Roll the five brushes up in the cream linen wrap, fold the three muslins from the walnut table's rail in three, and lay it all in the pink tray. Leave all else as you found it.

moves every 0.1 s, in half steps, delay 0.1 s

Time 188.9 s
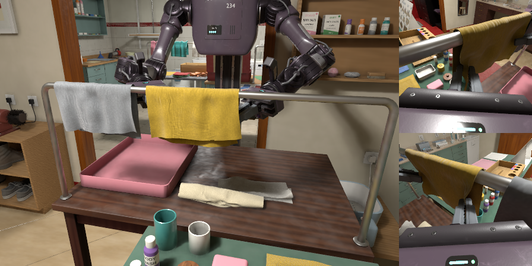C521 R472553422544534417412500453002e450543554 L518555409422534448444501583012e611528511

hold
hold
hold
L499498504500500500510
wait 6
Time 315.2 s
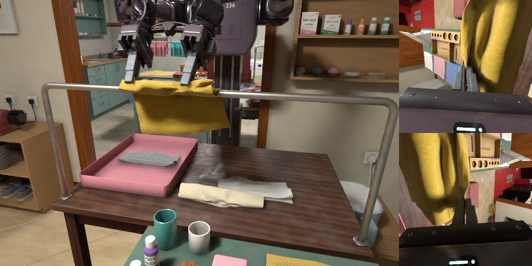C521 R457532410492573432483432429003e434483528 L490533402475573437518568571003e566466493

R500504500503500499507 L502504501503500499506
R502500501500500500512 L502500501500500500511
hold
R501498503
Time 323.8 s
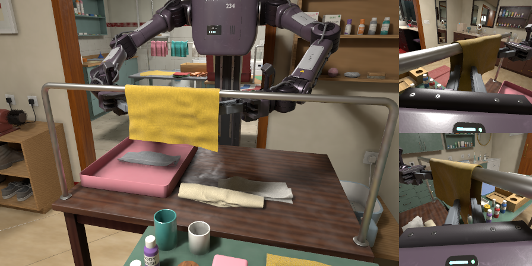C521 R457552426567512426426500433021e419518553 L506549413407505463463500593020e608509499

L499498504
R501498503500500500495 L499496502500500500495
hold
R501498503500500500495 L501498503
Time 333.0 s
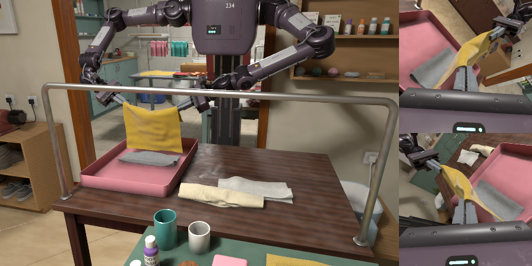C521 R426576524581546464442555439002e400489605 L475576511411545506478445581002e605512499

hold
hold
hold
R526560589510504508500 L522558588506498489500e491534514
R547620670520508514500 L543620670510494478500e482576536
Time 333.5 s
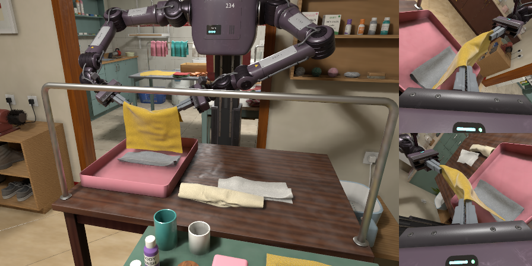C521 R426577525581547464441554440002e400489605 L475577513411546506476445580002e605512499

R544636666522512515500 L543638668513490477500e473592548
R529628616521510512500 L531630616512490479500e467580547
R516586555512506507500 L517586558509494488500e476548529
R504532512505502504500 L506530513504498495500e492514510
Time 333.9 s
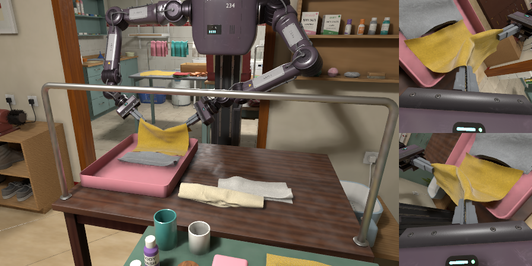C521 R434606557574559467433557453002e400488608 L483606545420559506463443573002e600530508

Le498500499
hold
hold
hold
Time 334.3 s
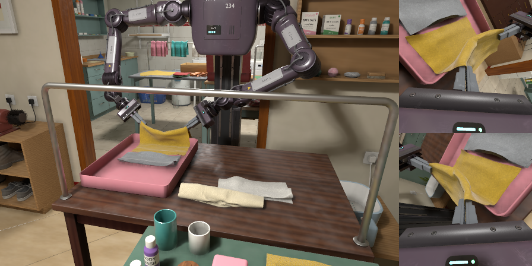C521 R434608557572561467432557454002e400490607 L483608544420560506462442572002e599531509

L502498505
R501498503 L502500505
hold
hold
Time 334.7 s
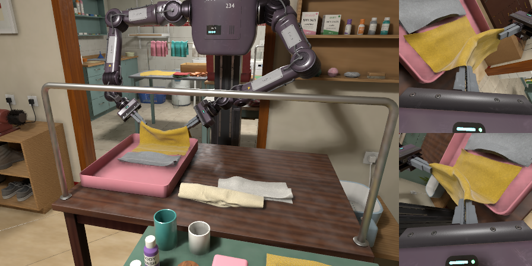C521 R434608557573560467432557454002e400490608 L483608545420560506462443572002e599532510

hold
hold
R501500498504502500500 L501498498503496499500
R501500492507506498500 L500500494506492496500
R501502485509510499500 L500502489508490495500
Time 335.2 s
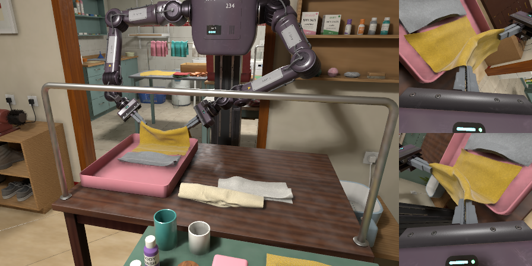C521 R434608557572561467432558455002e400490608 L483608545421560505461442571002e599532510

R501502481513514501500 L499502485511488493500
R500502478515516499500 L500504483514486492500
R500504478516516497500 L501504481514484490500
R499506480516516497500 L501506481514484490500
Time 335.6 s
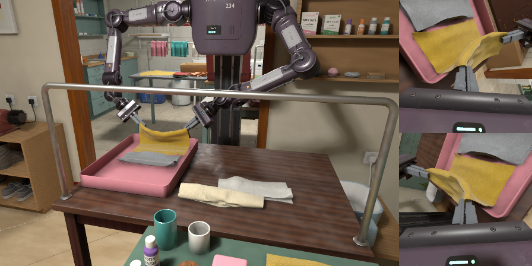C521 R434608553570563466428562468002e400491607 L482608542423564503452439563002e599532510

R499506480515516499500 L498506482514484492500
R501506481513516499500 L497506484514482492500e491502501
R500506483513518499500 L499506485512482492500e491502501
R497506484513518499500 L500508483511482493500e493504502
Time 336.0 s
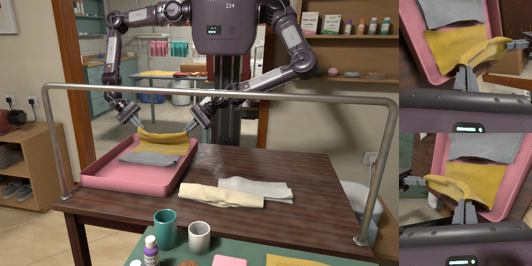C521 R433610548567566465427566484002e400493606 L482610537428569501440436548002e598533511

R499506485513516499500 L499508485513482494500
R499508485513516499500 L499508485514482492500
R500508483514518497500 L499508485514482492500
R499510485514518497500 L499510485513482494500
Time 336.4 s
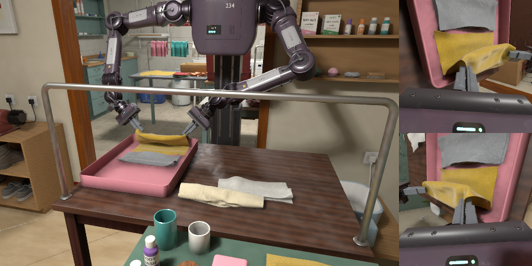C521 R432612544563569464426568501002e400494606 L481612534432573498431436533002e597534511

R499512487513518499500 L500512483511480493500
R501512485513518499500 L501512485511480493500
R501512485513518499500 L501514485511482493500
R499512485513518499500 L499516485510482495500
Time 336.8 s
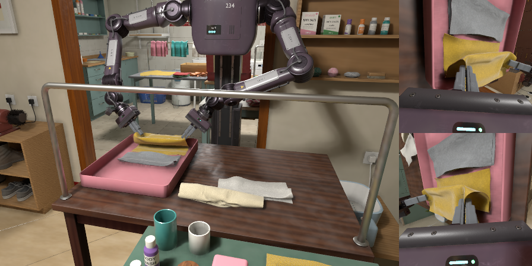C521 R432615541559571463429568519002e401497605 L480615530436577496424437516002e596536513

R497516484513518499500e501512487 L499516485510480495500
R497520484513520499500 L498518482511480493500e483508504
R496520481511520500500 L498520482511480493500e481508506
R499520487509516499500 L497520484508482495500e484508509
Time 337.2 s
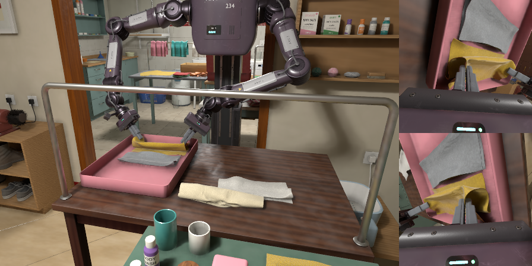C521 R431619536555574462434567535002e401500603 L480619526440580493420440499002e594539515

R498518489506514500500 L502520488506486496500
R498512493506510500500 L502512490505490498500
R498508495504506501500 L502508494503492497500
R499502497502504501500 L503504497
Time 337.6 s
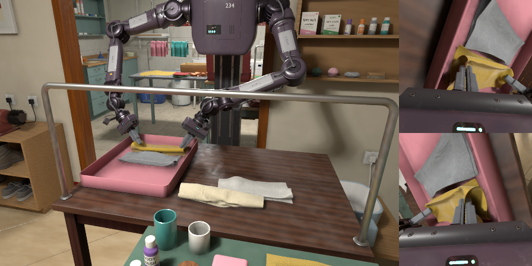C521 R431623534552576461439565546002e402504601 L479623523444582492419443487002e591540517

hold
hold
R502498501500500500510 L500498500500500500510
R503498499500500500512 L499498497500500500512
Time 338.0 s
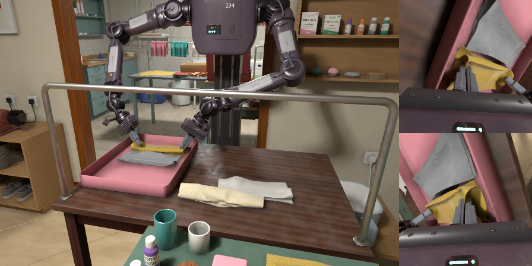C521 R430624533551577461440564547002e402504601 L479624522445583491419444486002e591541517

R505498498 L497498497
R507498498 L497498497
R506496500
L502496501
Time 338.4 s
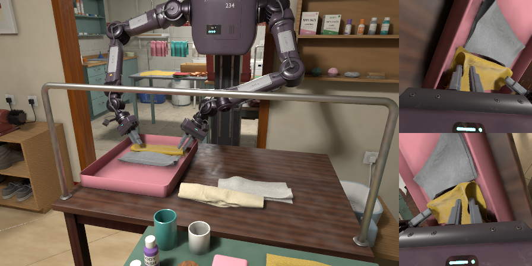C521 R431624532551577461440564547014e402505601 L478624521445583491418444485014e590541517

R498494506 L507494503
R495490509 L514492503
R489486511 L519488505
R486484514 L524482505
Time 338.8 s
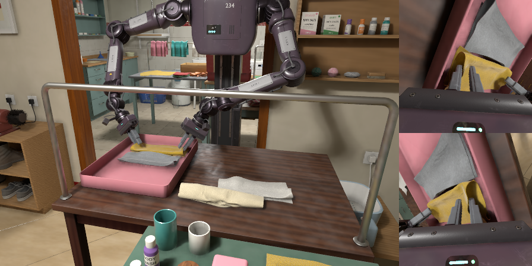C521 R430623533551576461440564547014e402503601 L479623522445583491418444485014e591540517

R484480515 L526480505
R484476515 L525478503
R484474513 L522476504e519488490
R487472512 L518472504
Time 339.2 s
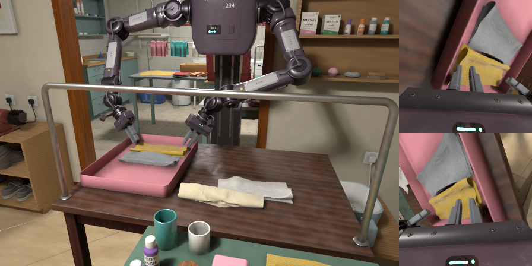C521 R426619536551577461440564547014e401499603 L484619522445583491418444485014e597539517

R490470509 L516470504
R495468509499500502503 L514470503500500500503
R495466509 L514468503
R495466507500500500504 L510466502500500500504
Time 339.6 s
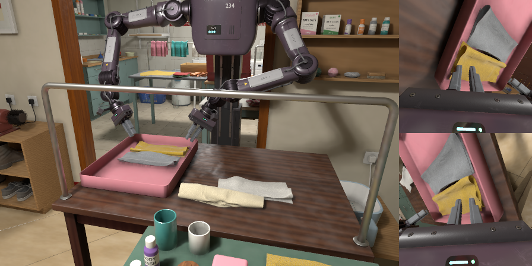C521 R423613538551577461440564547014e400493606 L487613523445583491418444485014e601536515

R498466506 L510468502
R498466506 L507468503e505488491
R496470505 L507472503e504488491
R499476504 L507478503
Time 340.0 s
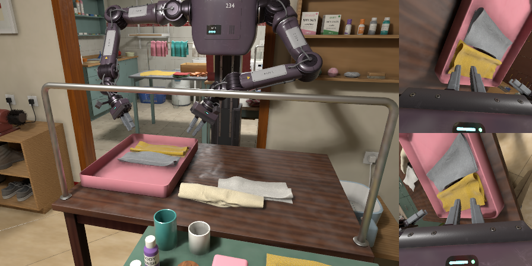C521 R422605540551577461440564548018e400486608 L489605523445583491418444485018e604534514

R499482504 L506482502
R501488503500500500503 L504488501500500500503
R502494501 L502494501
hold
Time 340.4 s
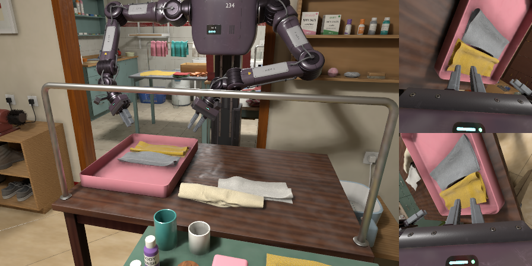C521 R421601540551577461440564548018e400482609 L490602523445583491418444485018e605533514

R502498501
hold
L504498501
hold
hold
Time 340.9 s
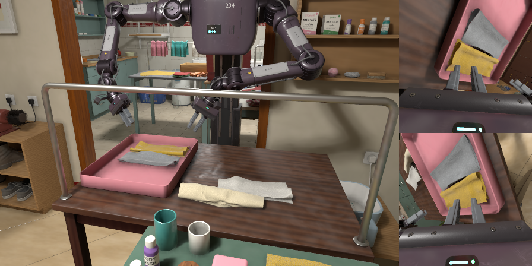C521 R421601540551577461440564548021e400482609 L490601523445583491418444485021e605533514

hold
hold
hold
R503500499 L503500499
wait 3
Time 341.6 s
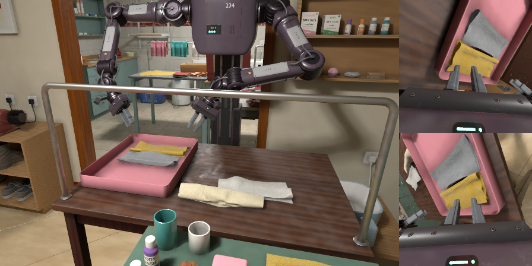C521 R421602539551577461440564548021e400483608 L490601523445583491418444485021e605533514

B503501500
B512504500
B524509500
B535513500
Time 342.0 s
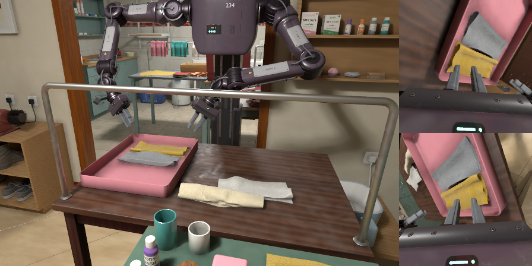C521 R422601537551577461440564547021e400483606 L490601521445583491418444486021e605533511

B541515501
B543515501
L500500500 B539513500
L499498508 B530510500
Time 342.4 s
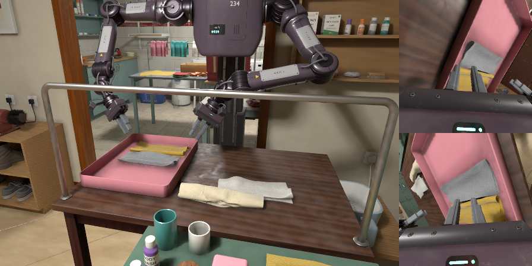C521 R424602515551577462440564548021e402483588 L493602499445583491418444485021e607533493

B518507500
B506503500
hold
hold
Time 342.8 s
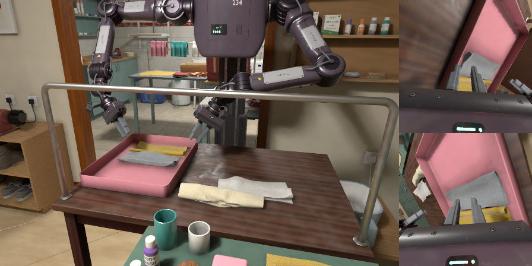C521 R425602509551577461440564548021e403482578 L493602493445583491418444485021e608533484

hold
hold
hold
hold
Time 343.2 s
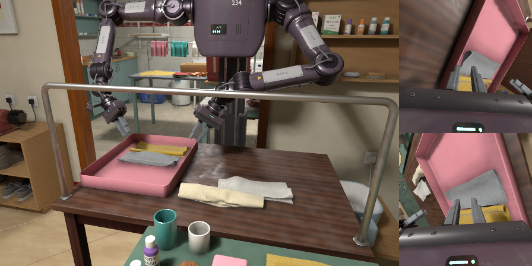C521 R424602510551577461440564547021e403483579 L493602493445583491418444485021e608533484

hold
hold
hold
R515496495499494504500 L512498496499506497500
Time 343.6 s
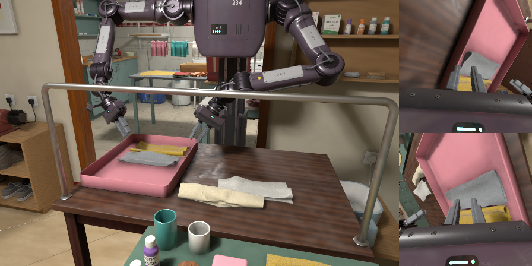C521 R425601510551577461440564547021e403483578 L493601493445583491418444485021e608533484

R529496485499486508500 L523498490497512497500
R545494478498480510500 L532496482494518493500
R555490474498474512503 L542496480493524491503
R562490472496470516500 L547494477493528491500
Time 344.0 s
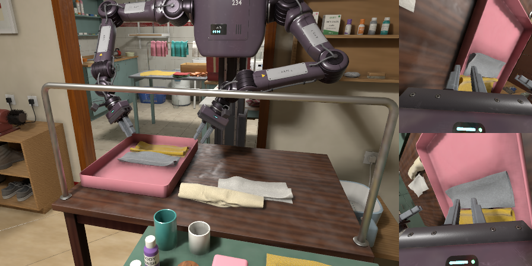C521 R432601506551579466431561539021e403484578 L498601490448585494415447496021e610531483

R565490469496468516504 L549496478493530489500
R566490467496468516500 L550494476492530488500e514464480
R564490466496468518505 L550494474492530488505e514462480
R566490467496466518500 L552494475492532488500e515466484
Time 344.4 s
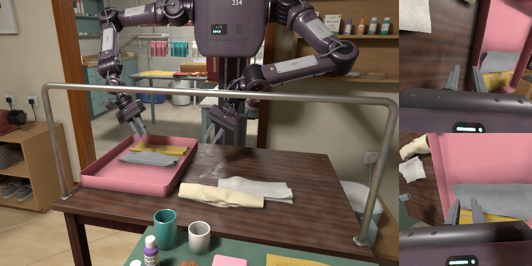C521 R446599498548585476417552518022e403491574 L509600485454589500413455519026e615524479

R566490467496468516500 L552496477492532488500e513472488
R566490467496468516500 L550496474491530490500e512472490
R565490469498468516503 L550494474491530490500
R566490467498468516500 L552494475493530489500
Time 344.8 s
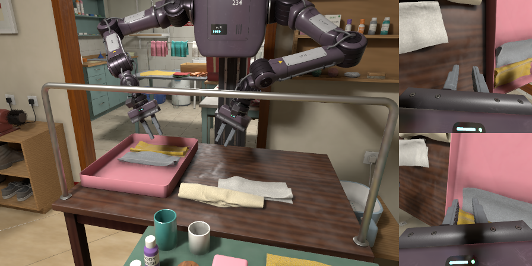C521 R460597491542590485409541494029e404502565 L520599479462592504417464543026e619517476

R564492466496468516500 L552494475493530489504
R561496468494466515500 L550496474492530488500
R561502470495466513500 L549498473492530488500
R559508469496466511500 L546502475493530491500
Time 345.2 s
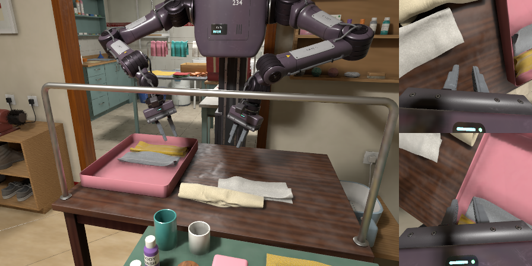C521 R474596483534594492410530469029e409513551 L531598473472596506427474563026e622511475

R556512470494466511500 L542506475492532493505
R554514469493466508500e540520429 L540512474491532495500
R554516469495466509503 L538514474491532495500
R553516469495466509500 L537516476493532495500e500484494
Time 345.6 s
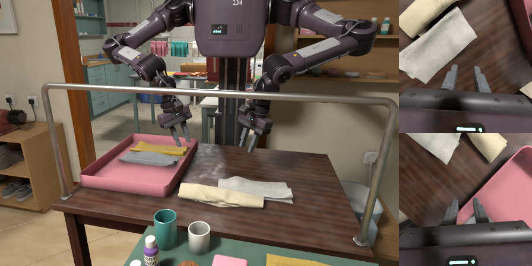C521 R486599476529596496419522445029e417520535 L540600466478597507443482580031e624508475

R553516469493466508500 L536516473493532495500
R553516469493464508500 L536514473491532495500
R554516469493464508500 L537514476493532495500
R554516469495466509500 L538514474493532495500
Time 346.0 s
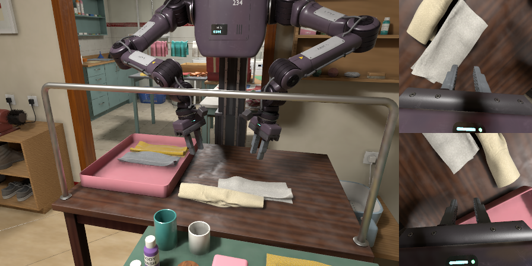C521 R498603468523597499436514424032e428523521 L548604460484598506465488593031e624505474

R553516469495466509500 L536516473491532495503
R553516469493466508500 L536516473491530495500
R551516468493466508500 L536514473493530495500
R551516468493466508500 L533514474493532495500
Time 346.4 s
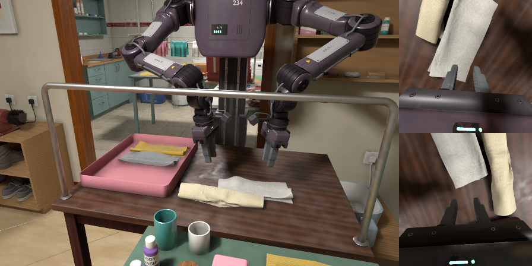C521 R510607461517599500458507409032e442523509 L557608454489599504488494599031e625503475

R550516470493466508500 L531518475493532495500
R544528474495470507500 L527530480493526495500
R534540479496478505500 L521542484494518498500
R521548489497486503500 L513548494496512499500
